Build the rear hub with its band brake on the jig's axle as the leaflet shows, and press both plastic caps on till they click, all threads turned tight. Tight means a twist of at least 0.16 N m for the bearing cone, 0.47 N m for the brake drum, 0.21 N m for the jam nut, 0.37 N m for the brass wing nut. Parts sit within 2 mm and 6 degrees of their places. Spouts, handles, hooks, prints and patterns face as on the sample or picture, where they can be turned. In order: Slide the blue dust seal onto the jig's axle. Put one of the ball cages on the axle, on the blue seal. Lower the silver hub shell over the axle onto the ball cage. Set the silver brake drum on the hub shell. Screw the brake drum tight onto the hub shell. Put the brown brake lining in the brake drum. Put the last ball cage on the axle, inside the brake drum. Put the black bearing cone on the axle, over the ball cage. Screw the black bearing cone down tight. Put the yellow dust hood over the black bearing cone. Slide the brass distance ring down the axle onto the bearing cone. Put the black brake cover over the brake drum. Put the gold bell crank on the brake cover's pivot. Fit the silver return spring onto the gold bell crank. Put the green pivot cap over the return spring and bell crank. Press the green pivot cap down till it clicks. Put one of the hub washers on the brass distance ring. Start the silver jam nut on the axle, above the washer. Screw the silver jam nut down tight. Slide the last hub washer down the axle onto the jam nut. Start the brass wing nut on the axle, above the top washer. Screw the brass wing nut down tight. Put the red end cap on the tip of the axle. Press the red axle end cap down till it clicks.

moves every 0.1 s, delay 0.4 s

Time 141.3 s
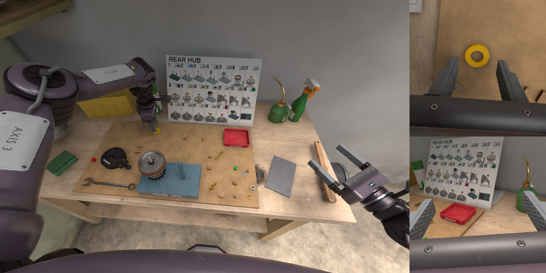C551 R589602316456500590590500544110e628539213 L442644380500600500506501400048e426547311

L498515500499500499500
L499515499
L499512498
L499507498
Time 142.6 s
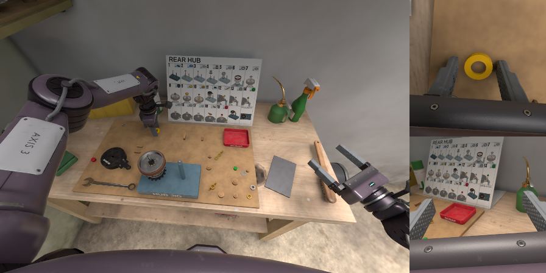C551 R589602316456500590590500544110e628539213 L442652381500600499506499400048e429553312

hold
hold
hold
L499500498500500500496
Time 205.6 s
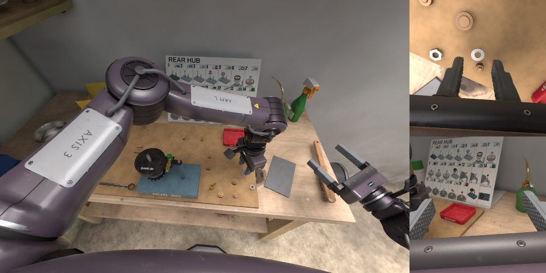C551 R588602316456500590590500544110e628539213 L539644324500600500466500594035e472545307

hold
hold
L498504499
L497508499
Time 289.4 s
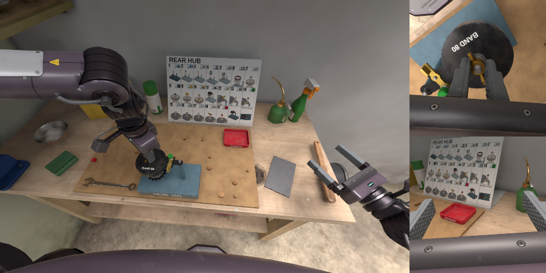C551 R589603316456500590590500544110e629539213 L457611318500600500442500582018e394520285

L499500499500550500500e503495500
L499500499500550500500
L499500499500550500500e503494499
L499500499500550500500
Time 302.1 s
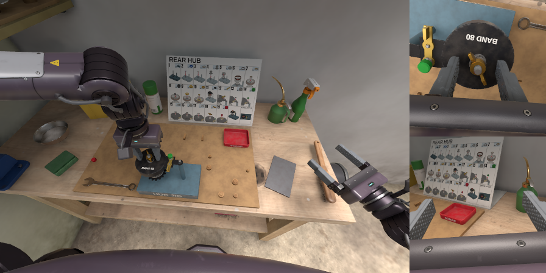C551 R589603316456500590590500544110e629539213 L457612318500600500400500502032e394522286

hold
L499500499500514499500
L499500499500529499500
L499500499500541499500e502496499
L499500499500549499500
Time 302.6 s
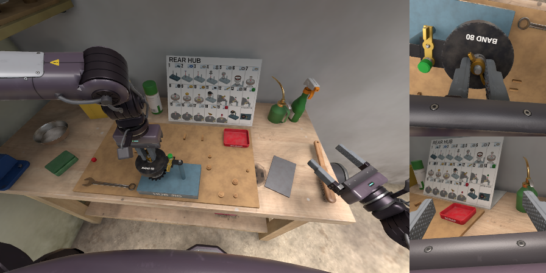C551 R589602316456500590590500544110e629539213 L457611318500600500400500501018e394522286

L499500499500553499500
L499500499500554499500e502495499
L499500499500553500500
L499500499500553500500
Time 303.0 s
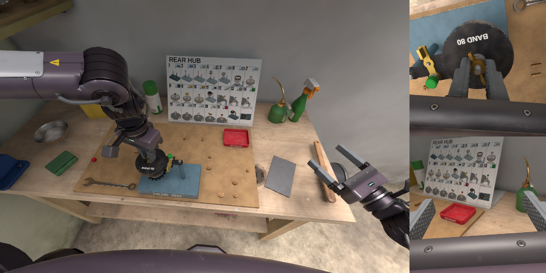C551 R589603316456500590590500544110e629539213 L457612318500600500417500556018e394521285

L499500499500553500500e503494499
L499500499500554500500
L499500499500553500500e504493499
L499500499500553500500
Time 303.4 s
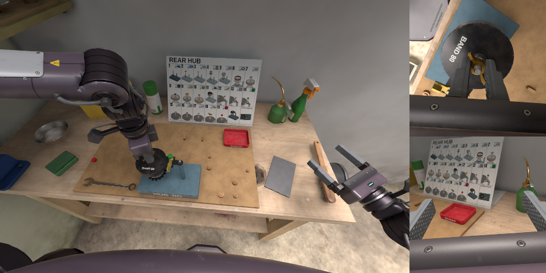C551 R589603316456500590590500544110e629539213 L457612318500600500483500599018e395519285

L499500499500554500500
L499500499500554500500
L499500499500553500500e500502501
L499500499500553500500
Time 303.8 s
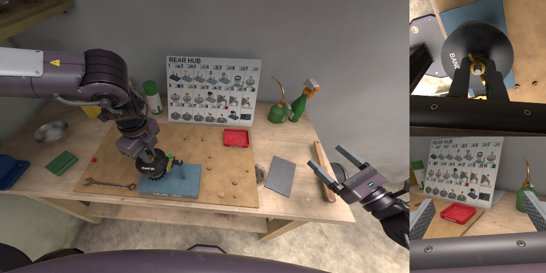C551 R589603316456500590590500544110e629539213 L457612318500600500559500580018e396516284

L499500499500554500500
L499500499500554500500
L499500499500553500500e500502502
L499500499500553500500
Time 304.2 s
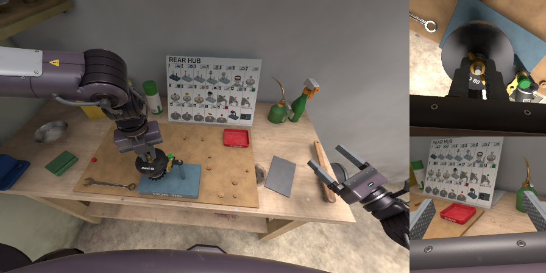C551 R589603316456500590590500544110e629539213 L457612318500600500599500512018e396516284

L499500499499554500500
L499500499499554500500
L499500499500553500500e499503501
L499500499500552500500
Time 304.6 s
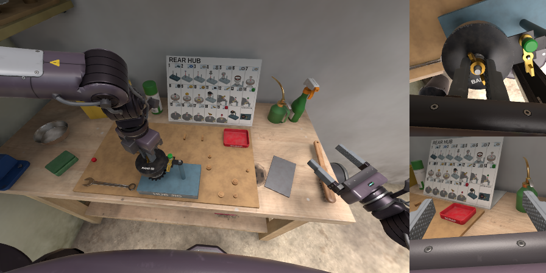C551 R589603316456500590590500544110e629539213 L457612318500600500577500437018e396516284

L499500499500547500500
L499500499500542500500
L499500499500535500500
L499500499500529500500
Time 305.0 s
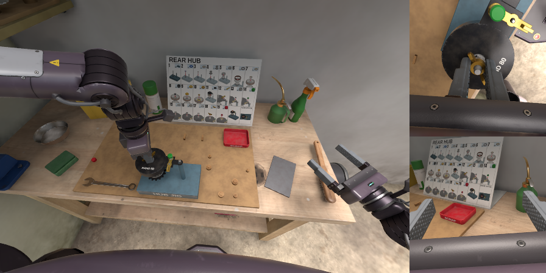C551 R589603316456500590590500544110e629539213 L457612318500600500508500400018e396516284

L499500499500524500500e499505503
L499500499500519500500
L499500499500516500500
L499500499500513500500
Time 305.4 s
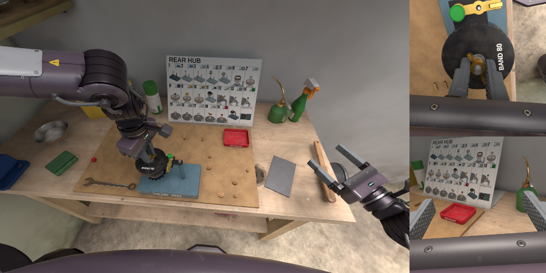C551 R589603316456500590590500544110e629539213 L457612318500600500457500410018e396515284

L499500499500508500500
hold
L499500499500503500500
hold
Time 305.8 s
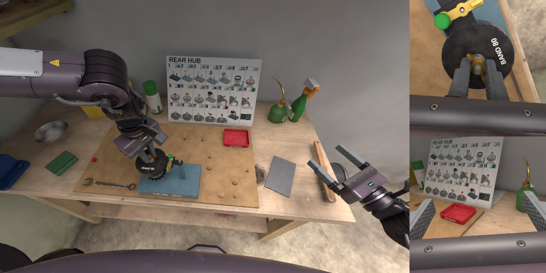C551 R589603316456500590590500544110e629539213 L457612318500600500439500421018e396517284

L499500499500503500514
hold
hold
hold
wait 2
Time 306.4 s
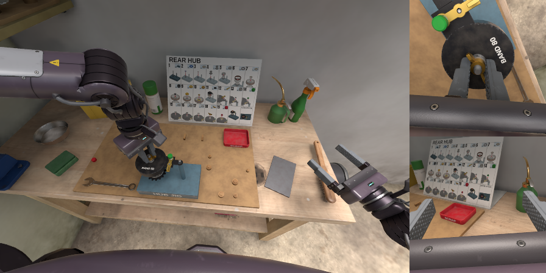C551 R589603316456500590590500544110e629539213 L457612318500600500437500423022e396517284

L499494498
L498487499
L495479500500499500500
L489476502500498500500
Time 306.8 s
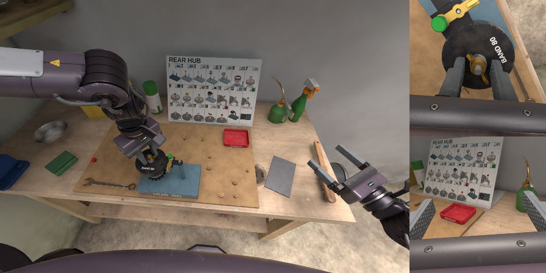C551 R589603316456500590590500544110e629539213 L457612318500600500435500424032e396517284

L473487507500494500500
L459502511500488500500
L454513513500484500500
L454519513500481500500e483517488
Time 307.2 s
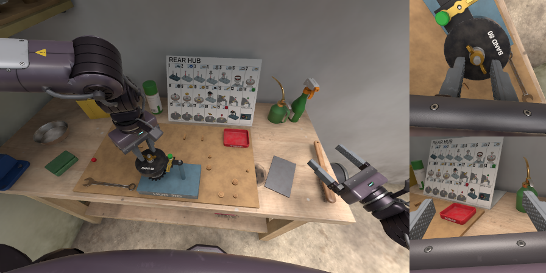C551 R589603316456500590590500544110e628539213 L455604318500600500436500423032e394515280

L456522512500480500500e485516489
L458522511500480500500
L459522511500480501500
L458523511501480501500
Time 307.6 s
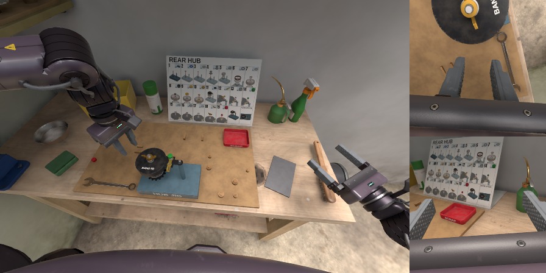C551 R589603316456500590590500544110e629539213 L437608324500600500456500410032e385522274

L458523512501480501500e491520495
L458523512500480500500e493521498
L458523512500480500500e495520500
L459524511501480501500e496518500
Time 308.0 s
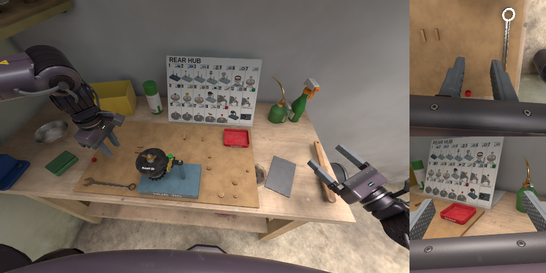C551 R589603316456500590590500544110e629539213 L418618330500600500485500401032e380530270

L460524511501481501500e499515504
L461524511501482500500e500513505
L465525510501485500500e502512508
L471524508500490500500e503513510
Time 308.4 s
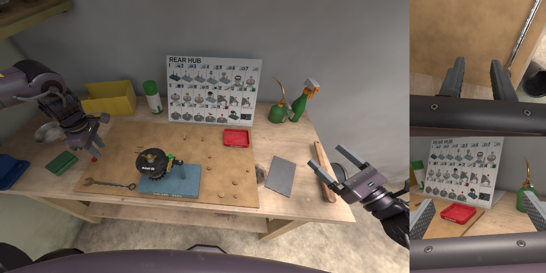C551 R589603316456500590590500544110e629539213 L400629335500600500516500401032e377539269

L482518505500495500500
L492512502
L498505500501500501500
L500501499
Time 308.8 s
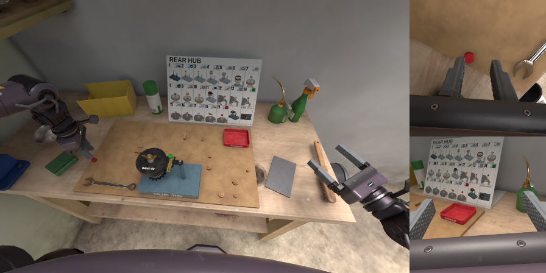C551 R589603316456500590590500544110e629539213 L385640340500600499537499407032e378545272

hold
hold
hold
hold
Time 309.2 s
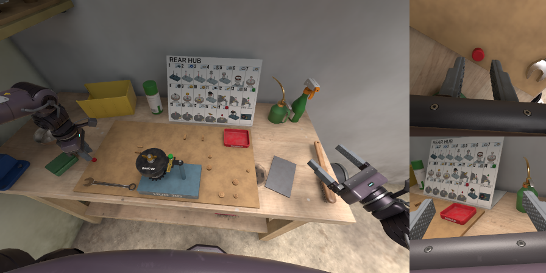C551 R589603316456500590590500544110e629539213 L382644341500600500539500408032e378546272

L501499499
hold
L501499499
hold
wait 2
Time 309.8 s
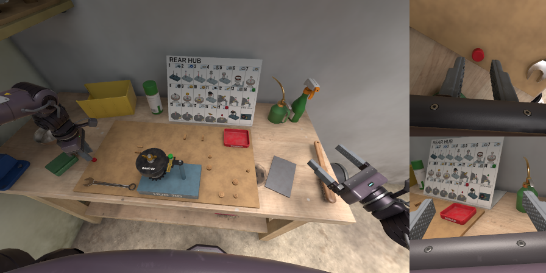C551 R589603316456500590590500544110e629539213 L383644341500600500539500408032e378546273

L500504499
L499510499
L499514499
L500515499e500510503
L500511499
L500507498
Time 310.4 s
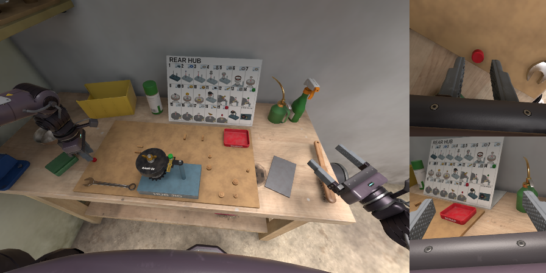C551 R589603316456500590590500544110e629539213 L383646341500600500539500408032e378546273

L500503499
hold
hold
L501500499500500500482
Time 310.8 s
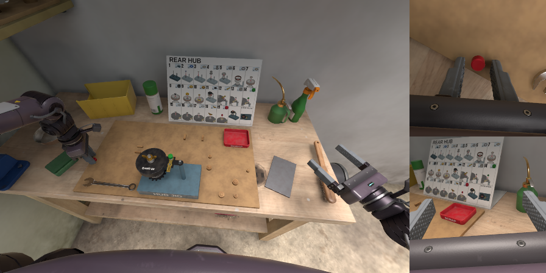C551 R589603316456500590590500544110e629539213 L383651341500600500539500408032e379549274

hold
hold
hold
hold
hold
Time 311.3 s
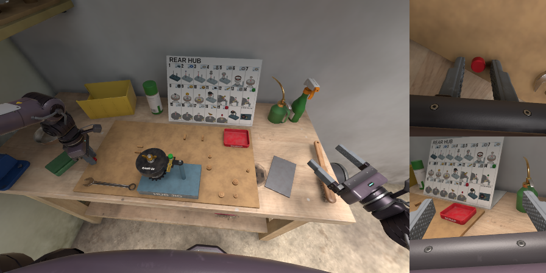C551 R589603316456500590590500544110e629539213 L383652341500600500539500408032e379550274

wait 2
L501493498500500500505
L504486497
L514477495
L525471491
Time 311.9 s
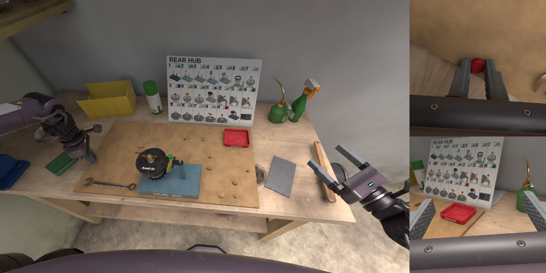C551 R589603316456500590590500544110e629539213 L383652341500600500539500408017e379550274

L534469488
L539469486
L541470486
L543471486
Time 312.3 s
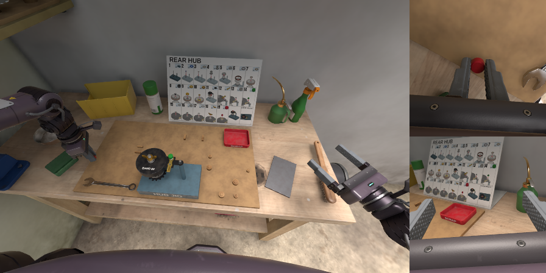C551 R589603316456500590590500544110e629539213 L389643339500600500539500408017e377548271

L543472486e503490505
L543473486e505485508
L543473485e508481511
L542472485e510477512
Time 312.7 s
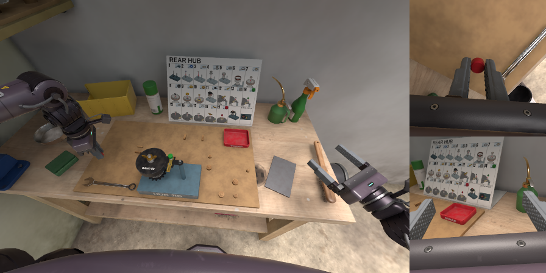C551 R589603316456500590590500544110e629539213 L406630333499600500539500408017e376546268

L542472485e512476513
L543473485e516471514
L544474485e520466514
L542475485e523462511
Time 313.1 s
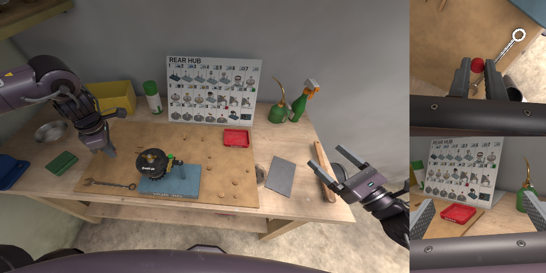C551 R589603316456500590590500544110e629539213 L425618327499600500539500408017e379538272

L540478486e523466510
L535484488e522472508
L524494491e517483507
L513501494
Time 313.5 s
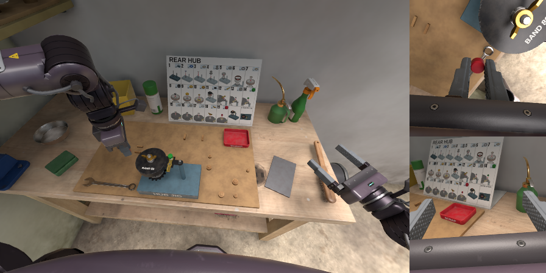C551 R589603316456500590590500544110e629539213 L444607321499600500539500408017e387523277

L505502497
hold
hold
hold
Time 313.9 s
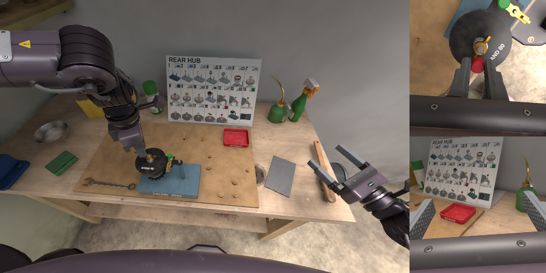C551 R589603316456500590590500544110e628539213 L455603317499600500539500408017e393515280

hold
hold
L498500499
hold
L498500499
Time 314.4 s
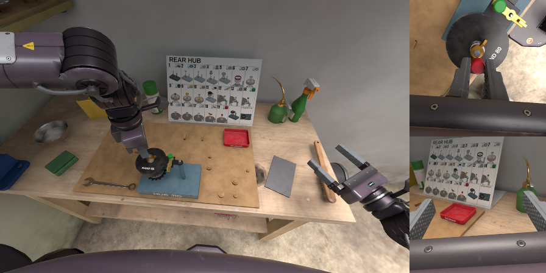C551 R589602316456500590590500544110e629539213 L456603317500600500539500408017e394515280

hold
hold
L502502501
L504503502
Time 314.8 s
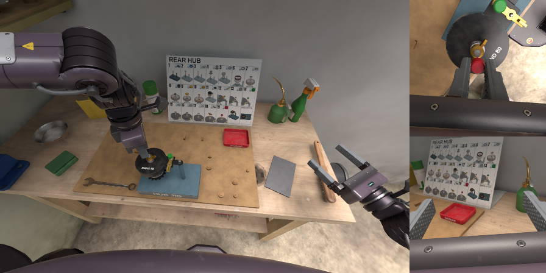C551 R589603316456500590590500544110e629539213 L456603317500600500539500408017e394515280

L504504501
L502505500
L500505500
L498505499
L498505499
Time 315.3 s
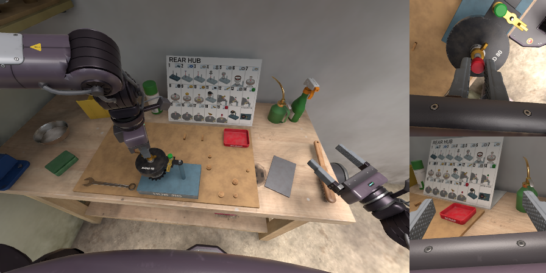C551 R589603316456500590590500544110e629539213 L457605318500600500539500408017e395515282

L499505499
L499503499
hold
hold
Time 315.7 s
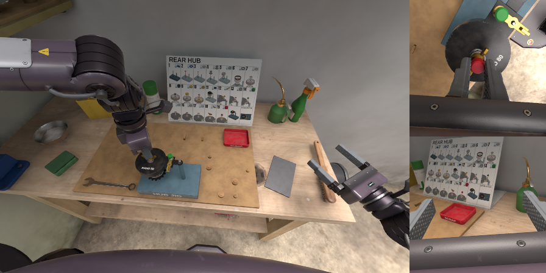C551 R589603316456500590590500544110e629539213 L457607318500600500539500408017e395516283

L499500499500500500510
hold
hold
hold
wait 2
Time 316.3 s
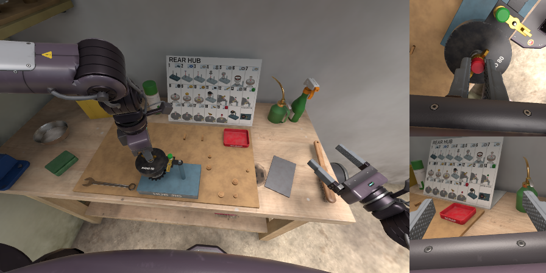C551 R589603316456500590590500544110e629539213 L457608318500600500539500408017e395517283

L499498499
L499496499
L499494499
L498493498
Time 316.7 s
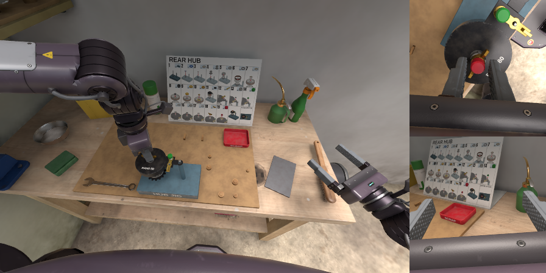C551 R589603316456500590590500544110e629539213 L457608318500600500539500408027e395517283

L498495498
hold
L499499499
L499499499500500500473
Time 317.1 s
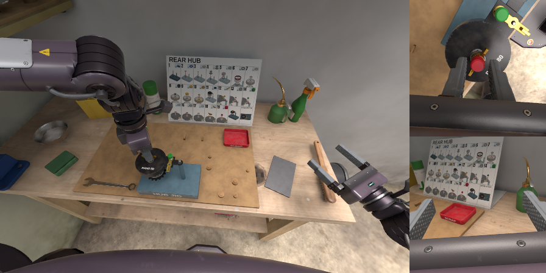C551 R589603316456500590590500544110e629539213 L457606318500600500539500408027e395516283

hold
L499500499
hold
hold
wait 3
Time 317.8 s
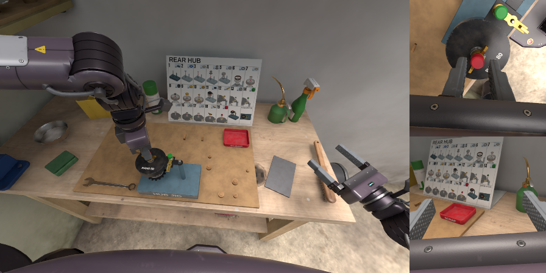C551 R589603316456500590590500544110e629539213 L457605318499600500539500408027e395516282

L499501499
L499502499
L499503499
L499504499
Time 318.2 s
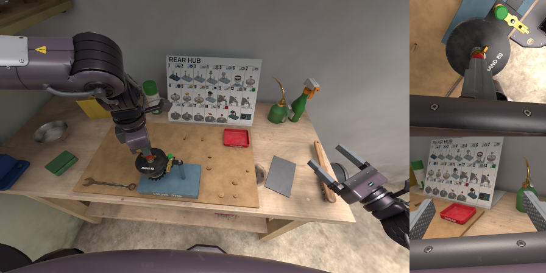C551 R589603316456500590590500544110e629539213 L457605318499600500539500408000e395516282

L499503499
hold
hold
L499505499
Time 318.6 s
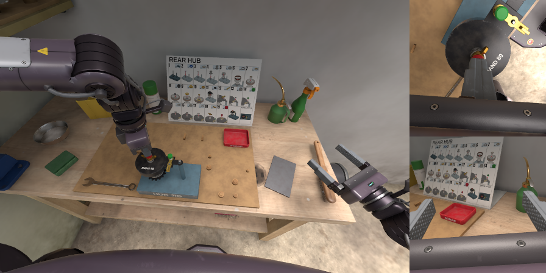C551 R589603316456500590590500544110e629539213 L457606318500600500539500408000e395516283

L499507499
L499509499
L499511499
L499513499
L499515499
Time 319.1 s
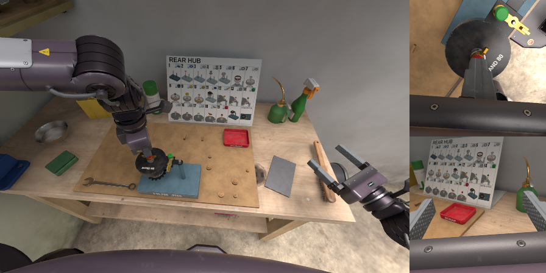C551 R589603316456500590590500544110e629539214 L457607318499600500539500408000e395516284

L498517499
L499517499
hold
L499517499499500499500
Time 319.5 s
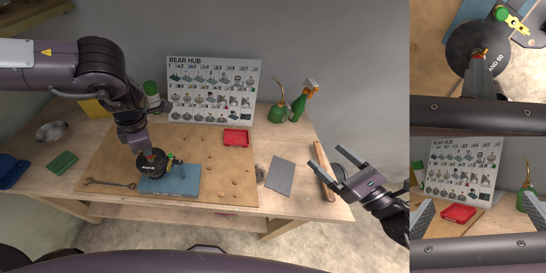C551 R589603317456500590590500544110e629540215 L457607319499600501539501408000e395517285

hold
hold
L499511499
L499504499499500500540
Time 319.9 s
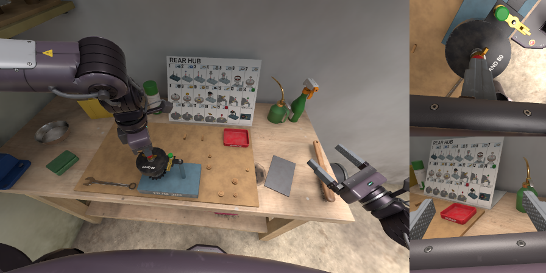C551 R589603317456499590590500544110e629540215 L457607319499600501539501408000e395517285

L499490499499500500540e500493495
L498474500500500499540e499488490
L495464503501500499540e499485487
L491464507500500500540e503481486
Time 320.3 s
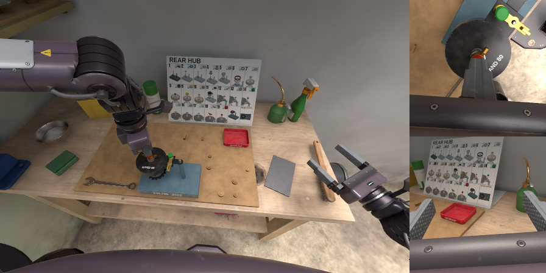C551 R589603317456500590590500544110e629540214 L457607319499600500539500408000e395517284

L487467512500500500540e505482487
L486471515500500500540
L488479513500500500540
L491487508500500500540
